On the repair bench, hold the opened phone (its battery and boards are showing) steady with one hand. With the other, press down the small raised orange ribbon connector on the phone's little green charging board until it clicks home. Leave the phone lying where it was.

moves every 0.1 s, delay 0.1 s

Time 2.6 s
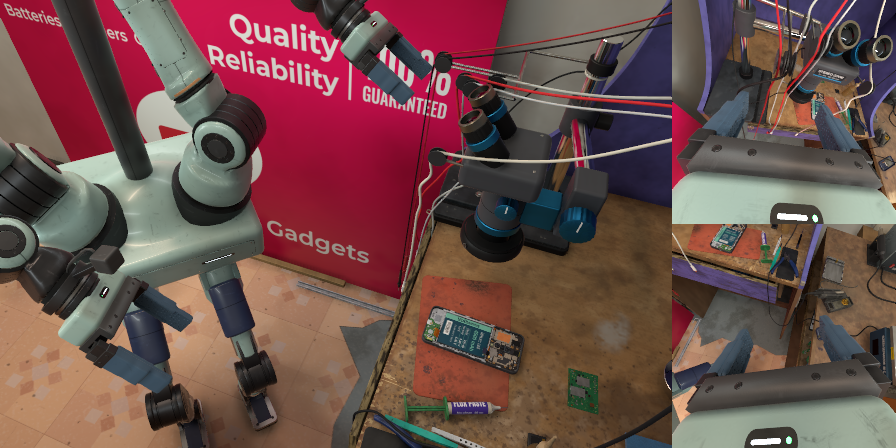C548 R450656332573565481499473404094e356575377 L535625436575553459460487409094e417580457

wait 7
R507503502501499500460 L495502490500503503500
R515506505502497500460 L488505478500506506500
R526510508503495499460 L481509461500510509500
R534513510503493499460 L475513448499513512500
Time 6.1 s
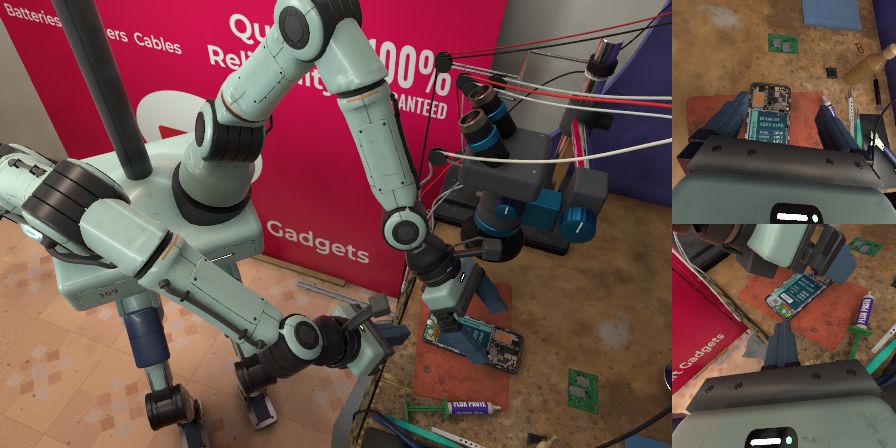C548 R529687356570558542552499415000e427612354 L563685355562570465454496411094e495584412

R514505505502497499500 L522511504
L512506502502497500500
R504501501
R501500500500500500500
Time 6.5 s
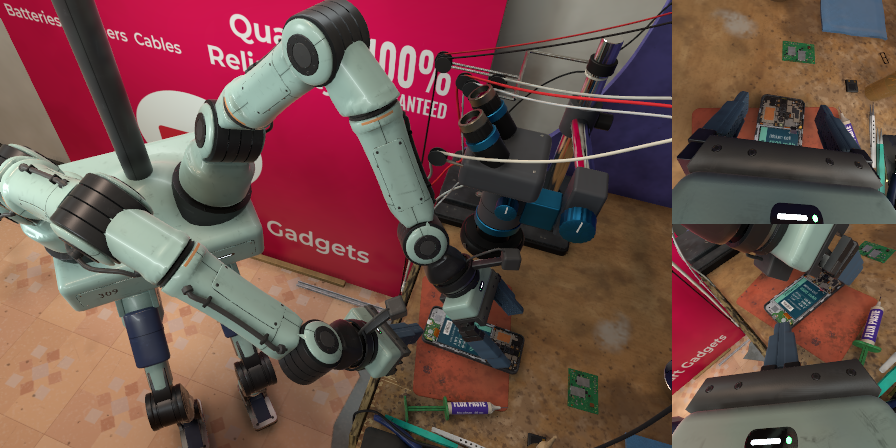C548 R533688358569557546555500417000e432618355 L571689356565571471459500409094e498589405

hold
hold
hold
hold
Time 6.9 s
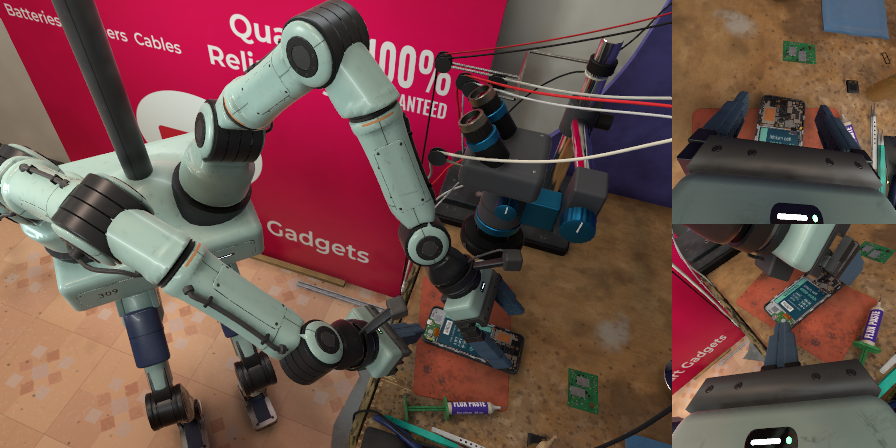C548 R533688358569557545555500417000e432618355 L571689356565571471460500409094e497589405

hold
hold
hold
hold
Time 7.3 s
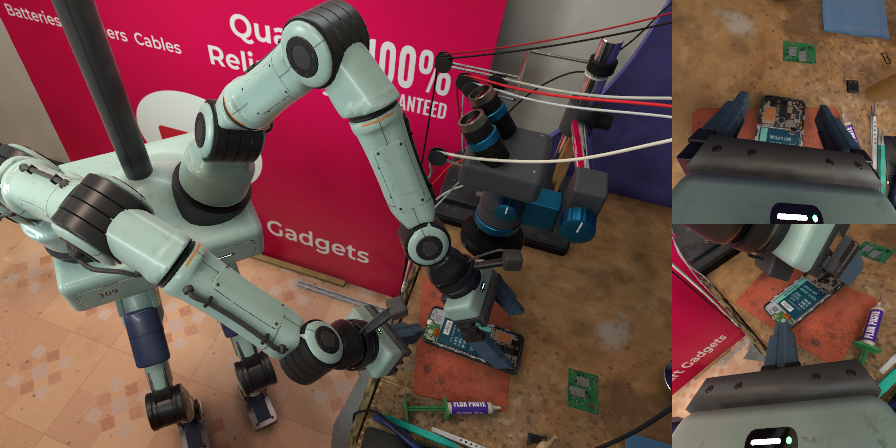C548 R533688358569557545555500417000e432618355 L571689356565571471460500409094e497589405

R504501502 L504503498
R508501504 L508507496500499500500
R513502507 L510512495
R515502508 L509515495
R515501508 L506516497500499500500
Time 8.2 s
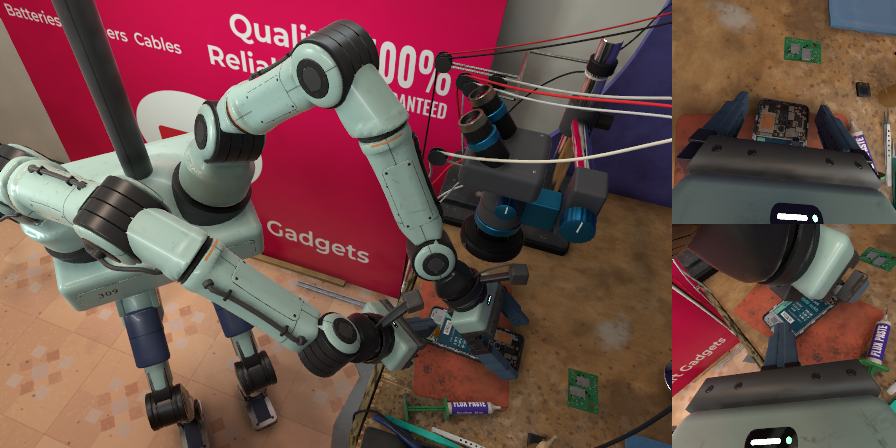C548 R539689361569557545555500417000e436622358 L574695354565571473461500408094e501594401

hold
hold
R505502503 L500500500500500500477
R510504506
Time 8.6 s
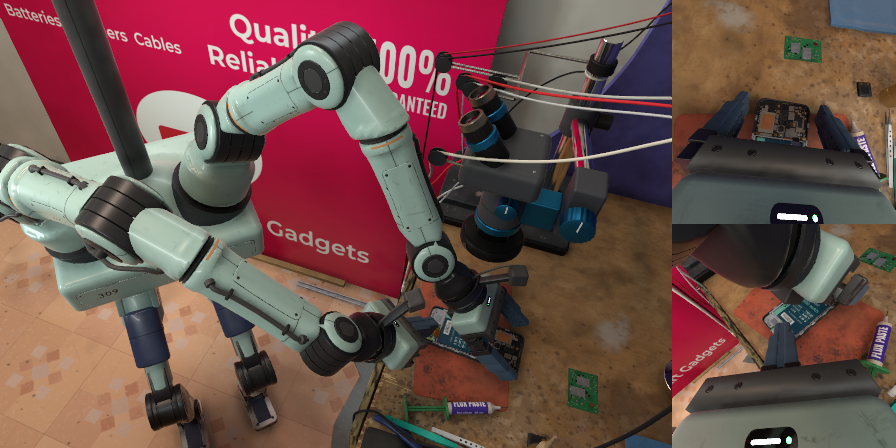C548 R540689361569557545555500417000e436622358 L574695354565571473461500408093e501595400

R513507509 L500500500
R512509508
R508510506
R504509502
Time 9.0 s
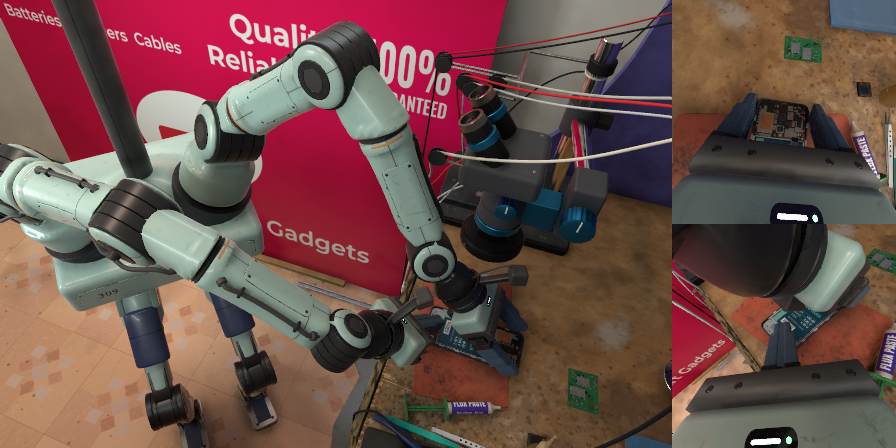C548 R543691364568557546555500417000e439625360 L574695354565571472461500408075e501595400

R501509501
R500508500
R499509500
R498509500
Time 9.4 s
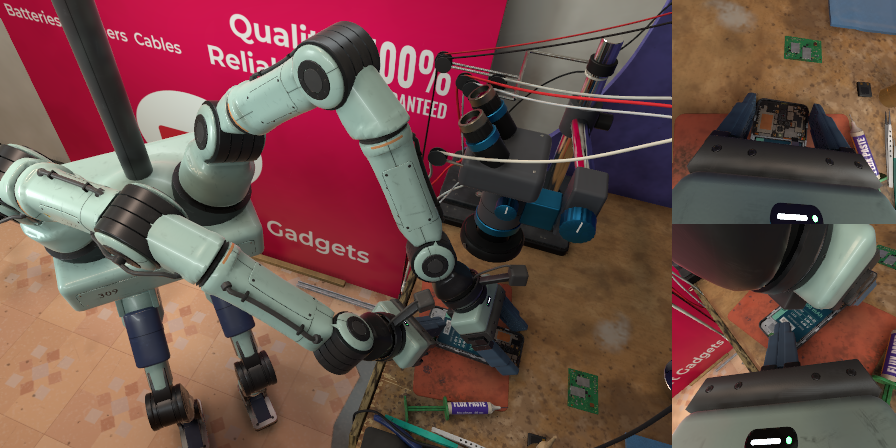C548 R544693364569557545555500417000e440628360 L574695354565571472461500408075e501595401

R498509500
R498507500
R499502500
R499495499
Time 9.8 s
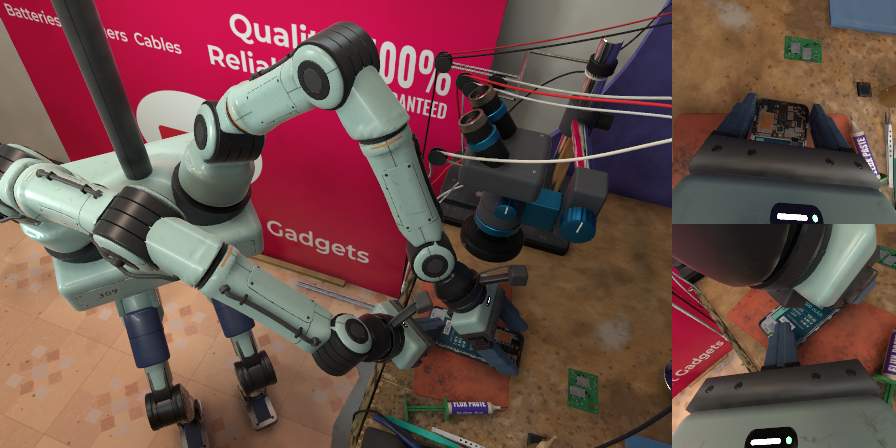C548 R544693364569556546555500416000e439628360 L574695354565571472461500408075e501595400

R493489495
R485483490
R477481484
R471484481
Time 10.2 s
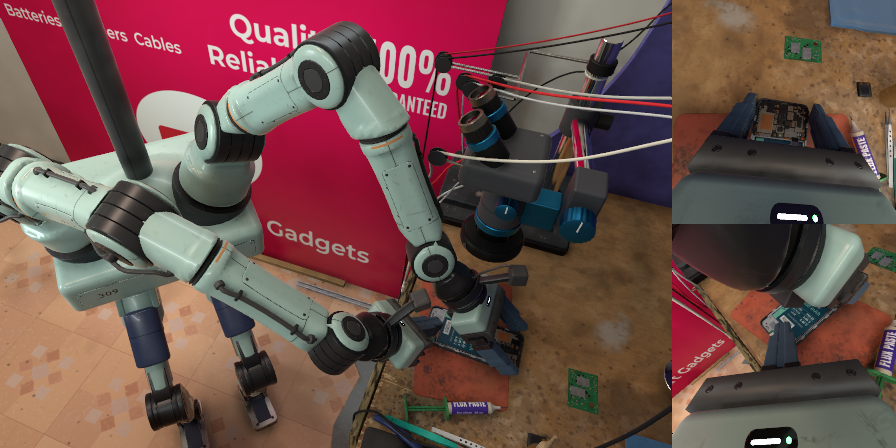C548 R541690362569557545555500417000e438625359 L574695354565571472461500408075e501595401

R473488482
R478493486
R487496492
hold
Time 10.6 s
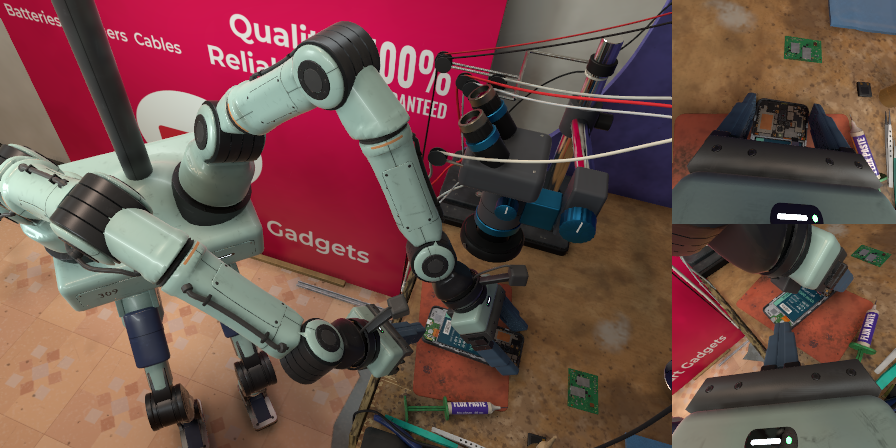C548 R533687357569557545555500416000e432618355 L574695354565571472461500408075e501595401

hold
hold
hold
R497497498500500500540e500496502 L500500500500500500519
R495493497500500500540 L500499500
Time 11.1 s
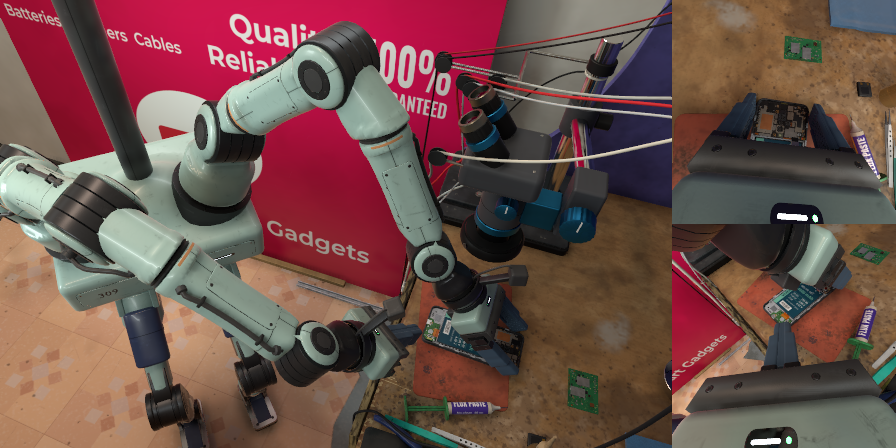C548 R532686356569557545555500417000e431617354 L574695354565571472461500408075e501595401

R491487494500500500540 L500495500
R487482492500500500540 L498490501
R484477489500500500536 L494478502500499500500
R482474488 L488468504
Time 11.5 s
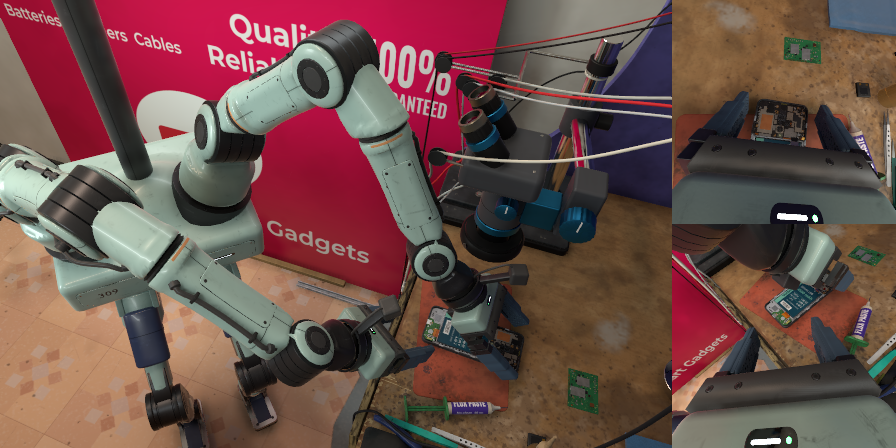C548 R530683355569557545555500417080e429614355 L574694354565571472461500408094e500594401

R481472487 L480458506501498499500
R480472487 L473454508502498499500
R480472487 L468453510502497499500
R481472488 L465455512502497500500
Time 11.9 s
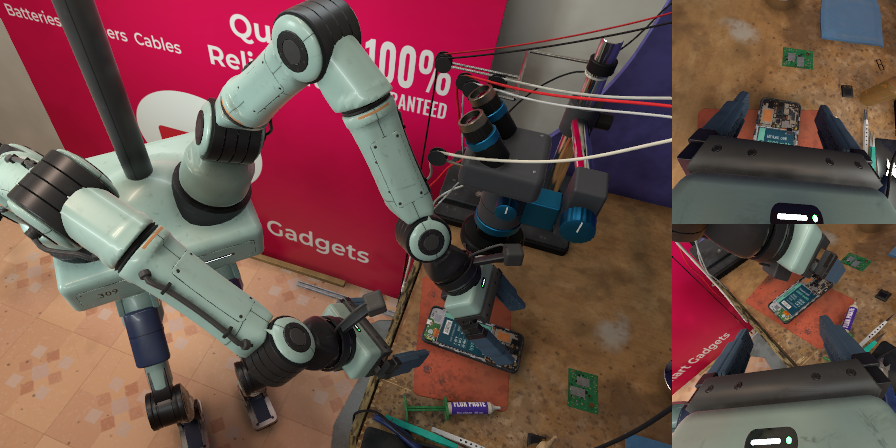C548 R524675351569557545555500417094e424608354 L569683356566570474462501407094e493586406

R483475489 L467462512502497500500
R486479491 L472469511
R491486494 L482480507501498500500
L490489504
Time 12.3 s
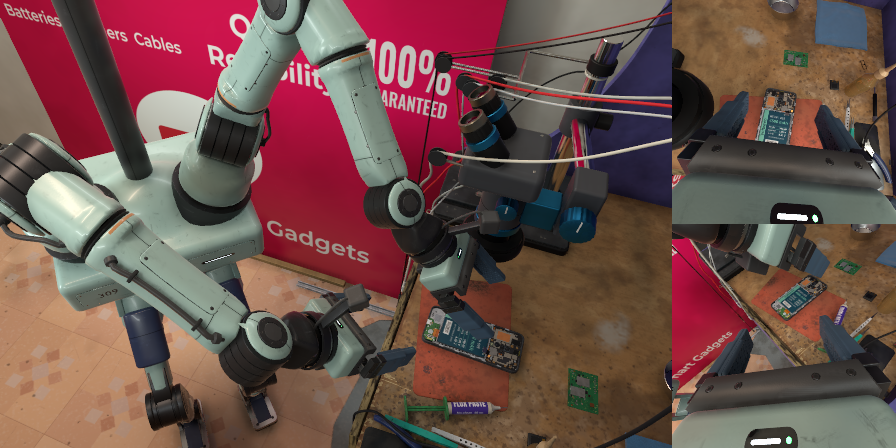C548 R519667348569557545555500417094e419603354 L559670359567570477465503406094e489579420

hold
hold
hold
hold
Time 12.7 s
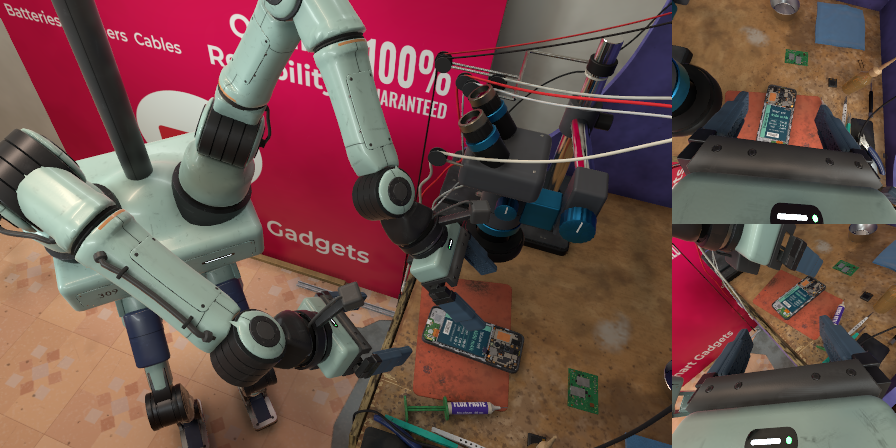C548 R517665347569557545555500417094e417601354 L556667360567571478466503406094e489578424

hold
hold
hold
hold
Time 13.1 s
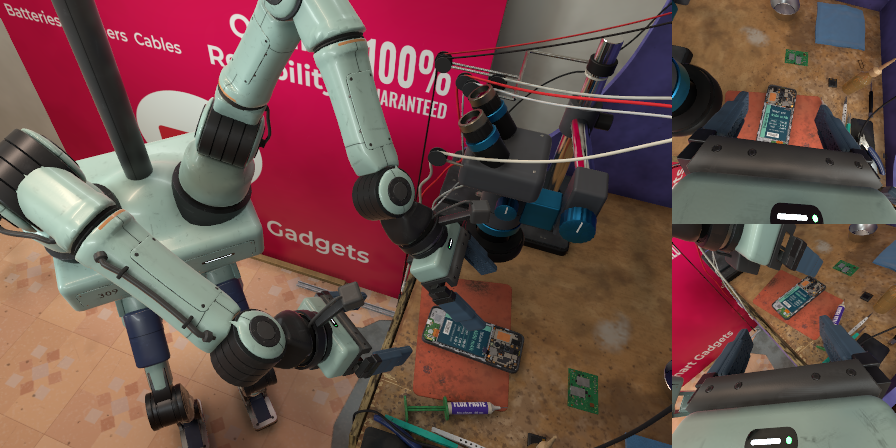C548 R518665347569557545555500417094e417601354 L556667360567571478466503406094e489578424

hold
hold
hold
hold
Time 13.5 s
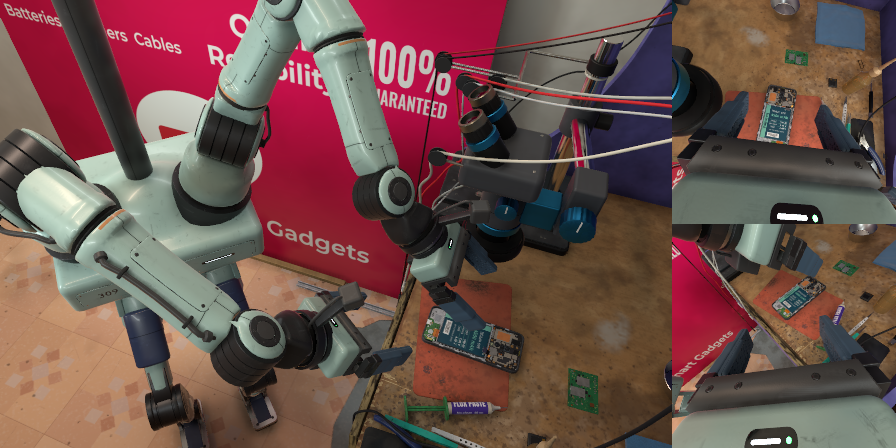C548 R518665347569557545555500417094e417601354 L556667360567571478466503406094e489578424

done
